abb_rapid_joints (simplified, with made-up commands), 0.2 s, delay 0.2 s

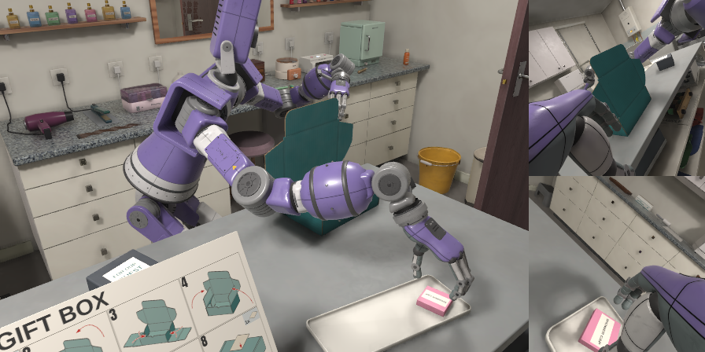R joints 91 47 -28 58 35 -72 23, 664 -509 902, 3 -2 -100, 87 -50 4, 63, tips 15 8 124, 21 86 125, 4 86 125, -13 87 122. L joints 68 52 -8 106 118 -94 -39, 420 199 998, -11 -38 -92, -10 92 -37, 51, tips 15 -14 125, 21 -80 125, 4 -80 125, -13 -80 122. Torso joints 348. Base. Camera 466 -1228 1467, -18 88 -44, 98 19 -3
T_ROB_R: MoveAbsJ [91.5,46.7,-27.8,58.0,35.1,-72.3,22.7], v10, fine, tool0;
T_ROB_R: g_MoveTo 62.8;
T_ROB_R: Set_thumb [14.7,8.0,124.5];
T_ROB_R: Set_index [21.3,85.6,125.2];
T_ROB_R: Set_middle [4.3,86.0,125.3];
T_ROB_R: Set_ring [-12.5,86.9,121.9];
T_ROB_L: MoveAbsJ [67.9,52.0,-7.8,106.4,118.1,-94.2,-38.7], v10, fine, tool0;
T_ROB_L: g_MoveTo 51.1;
T_ROB_L: Set_thumb [15.2,-13.7,124.6];
T_ROB_L: Set_index [21.0,-79.7,125.2];
T_ROB_L: Set_middle [3.9,-80.0,125.3];
T_ROB_L: Set_ring [-12.7,-80.1,121.7];
Set_torso [347.8];
Set_base [0.0,0.0,0.0];

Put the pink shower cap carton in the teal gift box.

T_ROB_R: MoveAbsJ [91.2,46.2,-27.8,57.0,34.8,-71.1,22.6], v20, fine, tool0;
T_ROB_R: g_MoveTo 62.9;
T_ROB_R: Set_thumb [14.7,8.1,124.5];
T_ROB_R: Set_index [21.2,85.1,125.1];
T_ROB_R: Set_middle [4.3,86.1,125.3];
T_ROB_R: Set_ring [-12.5,87.0,121.9];
T_ROB_L: g_MoveTo 50.9;
T_ROB_L: Set_thumb [14.7,-13.6,124.1];
T_ROB_L: Set_index [21.0,-80.2,125.2];
T_ROB_L: Set_middle [4.1,-80.6,125.3];
T_ROB_L: Set_ring [-12.7,-79.9,121.7];
Set_base [0.1,0.1,0.0];
